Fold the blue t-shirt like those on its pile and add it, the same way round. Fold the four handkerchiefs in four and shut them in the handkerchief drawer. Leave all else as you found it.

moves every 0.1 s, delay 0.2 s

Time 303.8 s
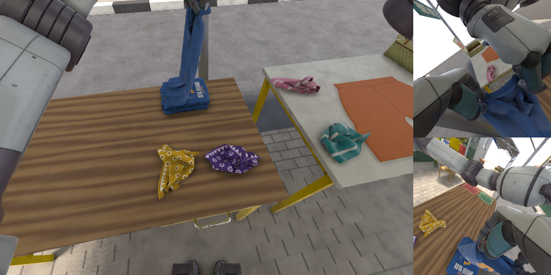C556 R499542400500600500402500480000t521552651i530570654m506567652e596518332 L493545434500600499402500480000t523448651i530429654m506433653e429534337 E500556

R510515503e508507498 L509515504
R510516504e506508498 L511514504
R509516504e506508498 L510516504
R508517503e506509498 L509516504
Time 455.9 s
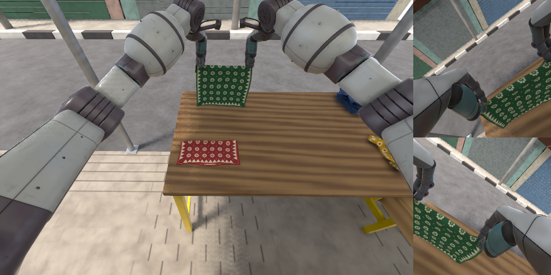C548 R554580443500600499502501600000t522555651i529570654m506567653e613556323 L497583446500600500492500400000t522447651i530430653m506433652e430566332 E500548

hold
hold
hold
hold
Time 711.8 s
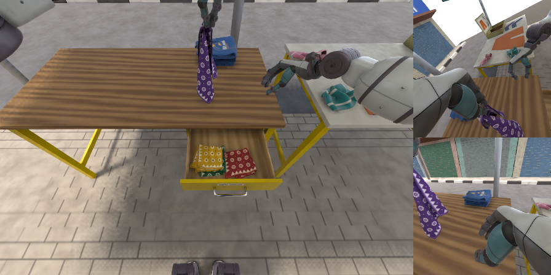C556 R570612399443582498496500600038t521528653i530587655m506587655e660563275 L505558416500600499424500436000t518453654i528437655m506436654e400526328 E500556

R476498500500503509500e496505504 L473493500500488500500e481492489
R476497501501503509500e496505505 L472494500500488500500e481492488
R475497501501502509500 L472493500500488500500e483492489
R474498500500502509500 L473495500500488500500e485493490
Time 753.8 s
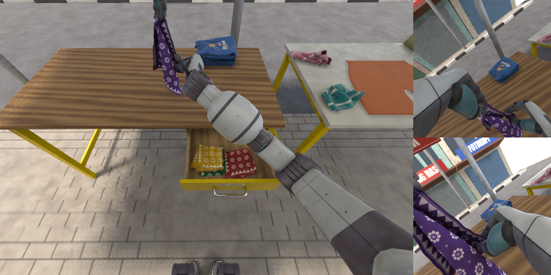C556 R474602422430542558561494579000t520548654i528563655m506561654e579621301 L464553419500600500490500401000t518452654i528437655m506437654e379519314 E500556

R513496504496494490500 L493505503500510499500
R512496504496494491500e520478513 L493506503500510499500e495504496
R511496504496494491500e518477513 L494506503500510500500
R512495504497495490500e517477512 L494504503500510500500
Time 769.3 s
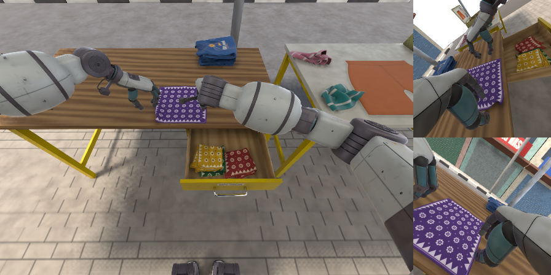C556 R500629393498598522490478597038t521529653i530587655m506587655e610592311 L437628385492600504414495448038t521471653i530413654m505413654e351558282 E500556

R499502510497501500500 L503504512501484499500
R499502509496501499500 L504504512500484499500
R499503510496501499500 L504504512500484498500
R499502510497501500500 L503504512501484498500
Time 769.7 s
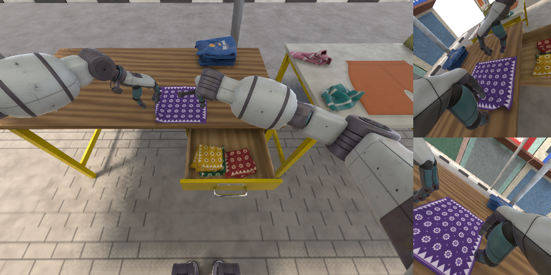C556 R499630397498599517492483598038t521529653i530587655m506587655e607591313 L439630391494600502429497430038t521471653i530413654m505413654e353559284 E500556

R499502510497501500500 L503504512501484498500e505503506
R499502510497501500500 L503503512501484499500e506503508
R498502510497501500500 L503503513500484499500e507505508
R499503510496501500500 L503505512500484499500e508507508
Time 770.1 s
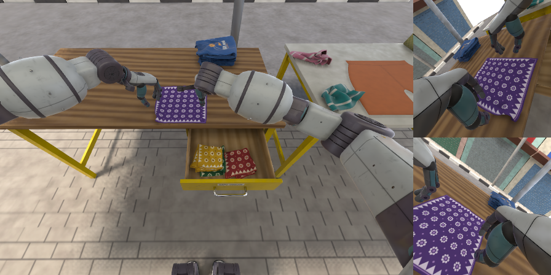C556 R499631401499599512493488599038t521529653i530587655m506587655e604590316 L440632395497600501447499415038t521471653i530413654m505413654e355561286 E500556

R499501510496501500500 L503504512500484498500
R499503509497501500500 L504504512501484498500
R498504509497500499500 L503505512501484499500
R498509508497500499500e493497505 L504510511500486500500
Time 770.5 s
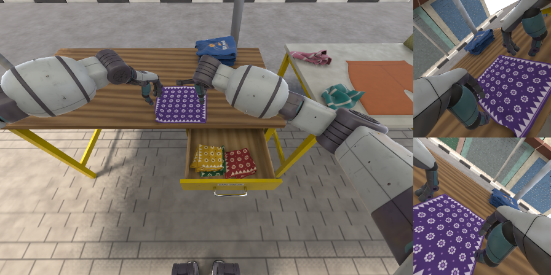C556 R498632405499600506495494600038t521529653i530587655m506587655e600589318 L441633401499600499468499405038t521471653i530413654m505413654e358564290 E500556

R499515507497501500500 L505517510500488500500
R499519506498501500500 L505521510500489501500
R498517505498501500500 L505518509501489501500
R499511503 L503511506
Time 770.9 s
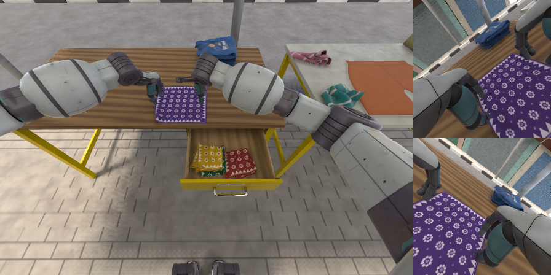C556 R497635408500600502495498600038t521529653i530587655m506587655e597589320 L443637406501600499489499401038t521471653i530413654m505413654e363568293 E500556

hold
L500499500
L501499499500500500500
hold
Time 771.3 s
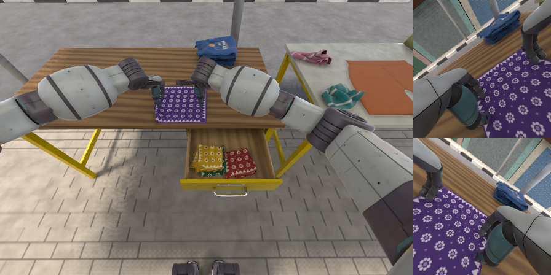C556 R497640409500600499496501600038t521529653i530587655m506587655e595590319 L444642408500600500499500400038t521471653i530413654m505413654e366572296 E500556

R500503501 L501503501
R500506501 L500506502e502499502
R500508501 L500508503
R500506502501499501500 L500506503
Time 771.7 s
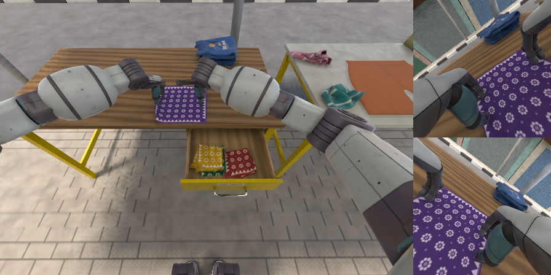C556 R497640409500600500496500600038t521529653i530587655m506587655e595590320 L444642408500600500499500400038t521471653i530413654m505413654e366572296 E500556

R500504501 L501505501500499500500
hold
R500500500
hold
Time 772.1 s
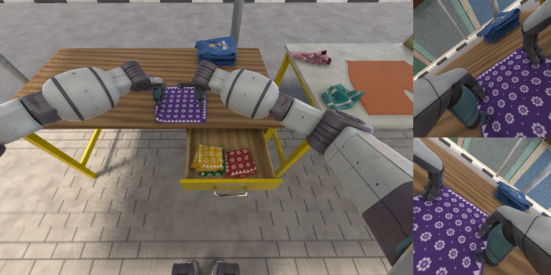C556 R497643410500600500495500600038t521529653i530587655m506587655e595592319 L444645409500600500499500400038t521471653i530413654m505413654e368573297 E500556

hold
R500501500 L500502500
R500503500 L500503500
R500504500 L500504500
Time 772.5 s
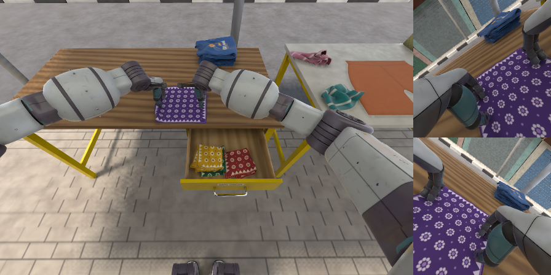C556 R497643410500600501495499600038t521529653i530587655m506587655e595592319 L445645409500600500499500400038t521471653i530413654m505413654e368573297 E500556

R500504500 L500504500
R500503499 L500504500
R500504499
Li500500501
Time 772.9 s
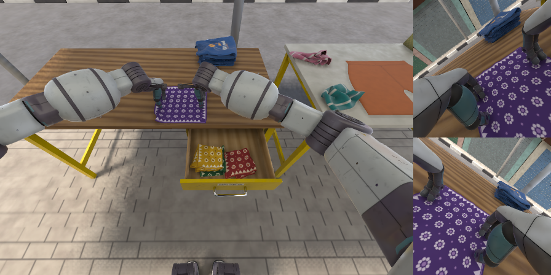C556 R497644410500600501495499600038t521529653i530587655m506587654e595592319 L445646409500600500499500400038t521471653i530413654m505413654e368573297 E500556

Lt501501501
R500505500i499500500 L500505500
hold
R500504500 L500505500i499499500
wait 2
L499504500
R501504500500501500500 Li500499500
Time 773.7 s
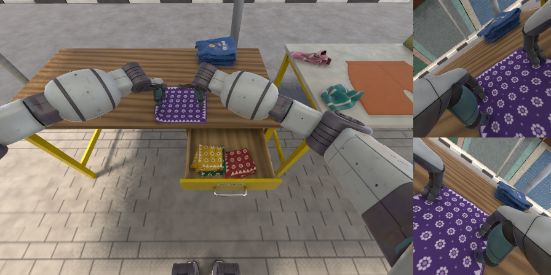C555 R497644410499600501495499600038t521529653i529587655m506587654e595593319 L445646410500600500499500400038t521471653i529413655m505413654e368573297 E500556

hold
Ri501500500 Lt501502500i501499500
R500504501
Lt501502500
L500504500
Rt501500501
hold
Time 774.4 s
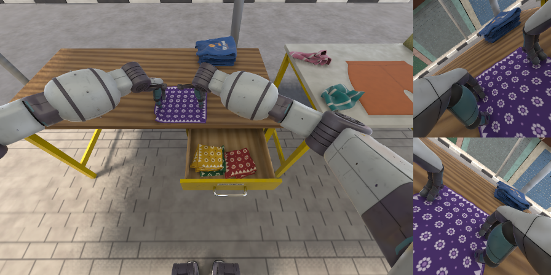C555 R497644410499600501496499600038t521529653i530587654m506587654e595593319 L444646410500600500499500400038t521471653i530413655m505413654e368573297 E500556

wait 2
R500505500t501502500 L500505500t501500500i500501500
R500505500501500500500t501506499i500498500m500499500 Lt500495499i500503499m500501500
Rt501512497i499494499m500497499 Lt501488497i500508498m500503499
R501505500502500500500t502519495i499489497m500494498 L500505499t502480495i500513497m501506498
Rt503525493i499485496m500492498 L500504500501500500500t502477494i499514497m501508498
R500503500t502519494i500488496m500493498 L500504500t501482495i499511497
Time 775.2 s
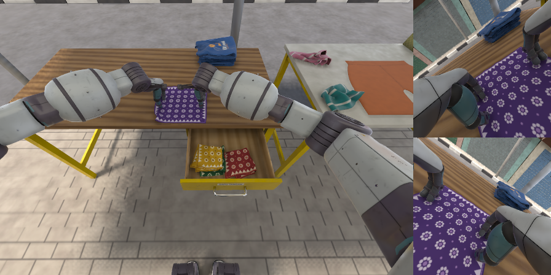C555 R497644410499600501496499600033t521533653i530585654m506586654e595593319 L444646409500600500499500400032t521467652i530416654m506414654e368574297 E500556

R500502499501500500500t501513496i500491498m500494499 Lt501489497i500508498m500506499
R500503499i500494499m500495499 L500503499501500500500t500494499i500506499m500505500
R500503499501500500500t500507498i500493499 L500504499t501495499i500507499m500505500
Rt500508498i500492498m500496500 L500504499t500494499i500507499m500504500
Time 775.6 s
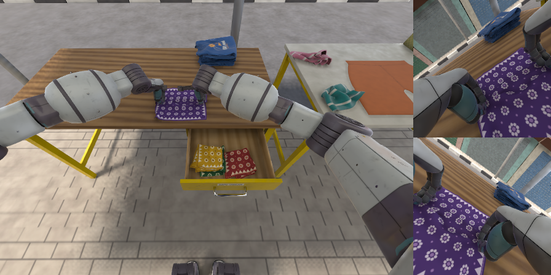C556 R497645410499600503496497600001t524554647i529573651m506578652e595594318 L445647409500600501499501400000t523445647i529429651m506422652e368574296 E500556

R500504500t500510497i500491497m500496500 L500505499t501493498i500508498m500504499
R500505500501500499500i500490497 L500505499500500500500t500494499m500504500
Rt501511496i500489497m500496500 Lt501493498i500509498m500504500
Lt501494498
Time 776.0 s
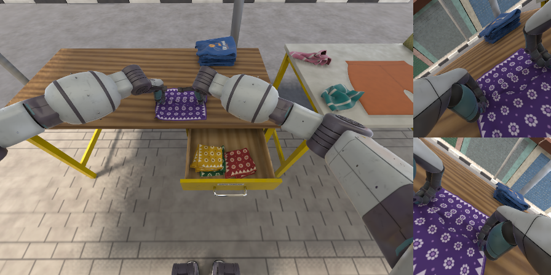C555 R497645410499600505496495600000t523555648i529572652m506573651e596594318 L445647409500600502499502400000t523444648i530431652m506427652e367574296 E500556

R501505500500500500500t501512495i500488496m500496499 L500506499500500501500t501490496i500511496m500504499
Rt501513495m501496499 L500506499
R500506499500500500500i499488496 L500506499500500500500t502488496i499512496m500503499
R500505499i499488496 L499505499
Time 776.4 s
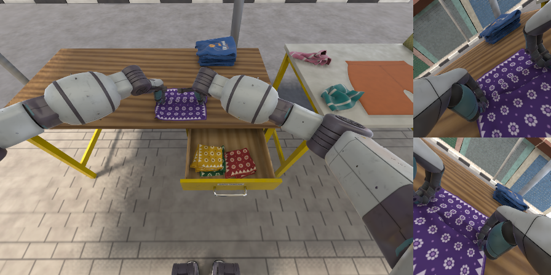C555 R497645410499600507496493600000t523555649i530571652m506571652e596594317 L445647409500600504500504400000t522444648i530431653m506431652e367575296 E500556

R500505499500500500500t501514495i499487496m500496499 L499505499500501500500m500503499
Lt502487495i500514495m500503499
Rm500495498 Lm500504499
Rt501515494i500486495m500494498
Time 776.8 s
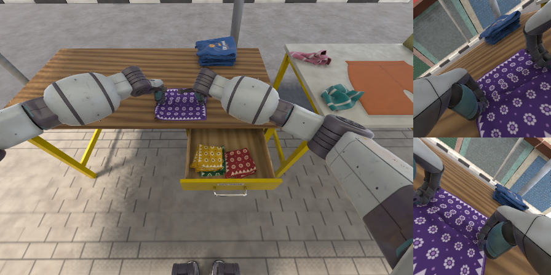C555 R497645410499600507496492600000t523555649i529571653m506571652e596595317 L445647409500600505499505400000t522443649i529431653m506432651e367575295 E500556

Lt502486494i499515494
Lm500503499
R500505500t502516493i499486495
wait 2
Ri500486495m500494498
hold
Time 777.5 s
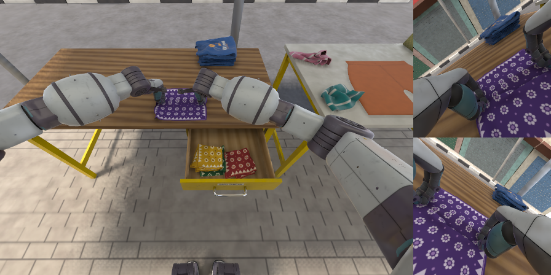C555 R497645410499600508496492600000t522555650i529570653m506570653e596595317 L445647409500600505499505400000t522443649i530432653m506434652e366575295 E500556

Rt502517493
Rm501495498 Lt503485494
Ri499488495
hold
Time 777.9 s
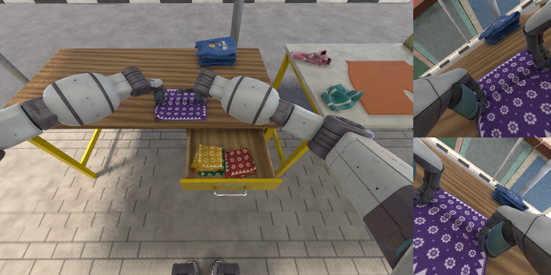C555 R497645409499600508496492600000t523556650i530567653m506569653e596595317 L445647409500600505499505400000t522443649i530432653m506434652e366575295 E500556

Li499515494m500504499
hold
hold
Li499516494
Lt503485493
hold
Lt503484493
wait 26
R500502501498500499500 L500503500
R500499501497500499500 L501500500497500501500
R500496502496500499500 L501497501i499516493m501503498
R500494501496500500500 L501495501497500500500
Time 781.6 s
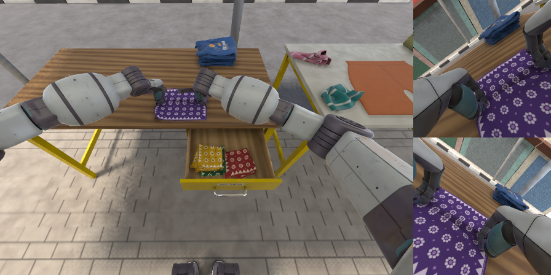C555 R497645409500600506496494600000t522556650i530568653m506568653e596594317 L445646409500600504499504400000t521443650i530432654m506435652e366575295 E500556

R499492501497500500500 L500493500497500500500
R499493500497500500500 L500493500
L500496500
L500499500499500500500
